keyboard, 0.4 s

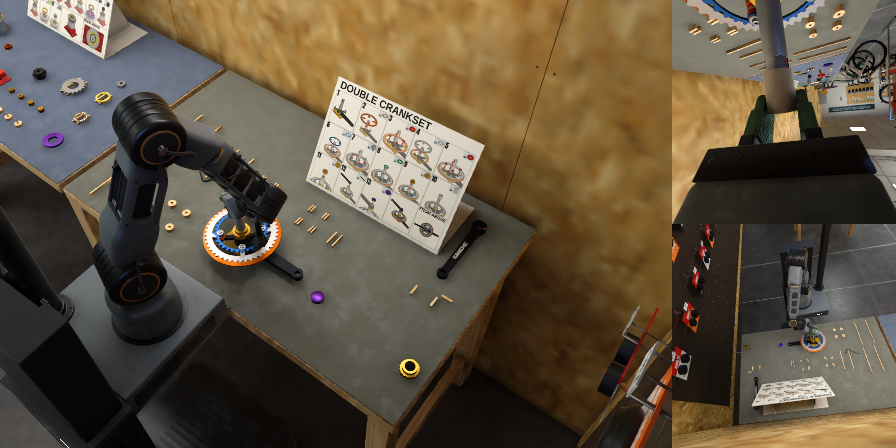R -237 1091 968, -48 61 63, -79 0 -61, 30. Base. Camera 1273, 0 78 63, 100 0 0

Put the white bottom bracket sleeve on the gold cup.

> f9 x6
